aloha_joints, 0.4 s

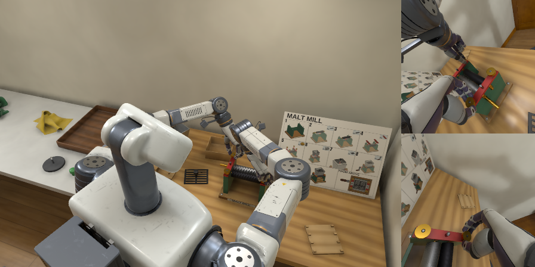R joints 84 -2 -100 58 74 -113 155, 587 -40 873, 0 0 -100, -11 -99 0, 16, tips 11 31 124, 25 61 125, 7 64 126, -10 42 56, -22 42 51. L joints 74 27 -75 55 110 -76 -75, 639 134 873, 0 -1 -100, 11 99 -1, 16, tips 17 -32 124, 24 -63 125, 5 -62 125, -10 -41 57, -21 -40 52. Torso joints 668. Base. Camera -201 -365 1780, 61 49 -63, 60 -80 -3
[1.289, 0.472, -1.313, 0.964, 1.919, -1.324, -1.310, 0.16, 0.017, -0.032, 0.124, 0.024, -0.063, 0.125, 0.005, -0.062, 0.125, -0.010, -0.041, 0.057, -0.021, -0.040, 0.052, 1.467, -0.028, -1.737, 1.006, 1.300, -1.965, 2.697, 0.17, 0.011, 0.031, 0.124, 0.025, 0.061, 0.125, 0.007, 0.064, 0.126, -0.010, 0.042, 0.056, -0.022, 0.042, 0.051, 0.668, 0.000, 0.000, 0.000]

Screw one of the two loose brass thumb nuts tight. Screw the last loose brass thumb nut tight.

[1.296, 0.441, -1.303, 0.912, 1.919, -1.391, -1.396, 0.00, 0.016, -0.062, 0.111, 0.022, -0.049, 0.120, 0.005, -0.047, 0.118, -0.010, -0.043, 0.056, -0.022, -0.042, 0.050, 1.455, -0.046, -1.716, 0.957, 1.311, -1.993, 2.746, 0.01, 0.021, 0.063, 0.110, 0.021, 0.048, 0.119, 0.006, 0.047, 0.118, -0.010, 0.043, 0.056, -0.022, 0.042, 0.051, 0.668, 0.000, 0.000, 0.000]
